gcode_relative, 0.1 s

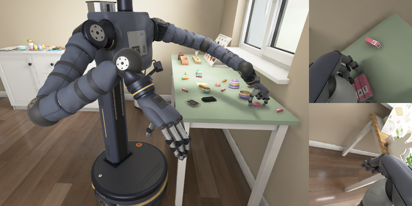R 509 -353 168, 0 0 -100, 100 0 0, 96, tips 15 -12 123, 21 106 124, 4 106 125, -13 107 122, -28 104 102. L 639 394 16, 0 0 -100, -81 -59 0, 43, tips 15 -7 124, 15 -86 125, 6 -43 74, -10 -40 63, -22 -40 58. Base. Camera 715 -689 472, -53 73 -44, 81 59 0

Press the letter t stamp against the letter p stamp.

T2 G91 G1 X0.1 Y0.1 Z6.0 A0.0 B0.0 C0.0 S37.4
T2 M100 (thumb) 0.0 -0.9 0.0
T2 M100 (index) 0.0 1.0 0.0
